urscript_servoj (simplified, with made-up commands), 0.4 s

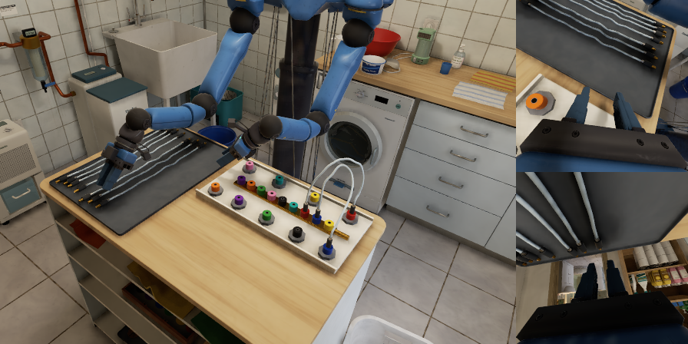R joints 23 39 71 -2 -65 3, 746 -503 78, 64 -31 -71, 44 90 0, 20. L joints -29 29 88 41 -94 125, 507 -187 72, -7 -70 -71, -99 11 0, 44. Torso joints 626. Base. Camera 1554 90 820, -79 -12 -60, -18 98 5
right: servoj([0.3965, 0.6782, 1.2467, -0.0418, -1.1401, 0.0608])
right: rq_move(199)
left: servoj([-0.5075, 0.5013, 1.5400, 0.7079, -1.6466, 2.1736])
left: rq_move(135)
set_torso([0.626])
set_base([0.000, 0.000, 0.0000])

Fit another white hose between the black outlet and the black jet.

right: servoj([0.3969, 0.6781, 1.2215, -0.0420, -1.1149, 0.0639])
left: servoj([-0.5057, 0.5003, 1.5387, 0.7079, -1.6449, 2.1722])
left: rq_move(133)
set_base([0.000, 0.000, -0.0001])
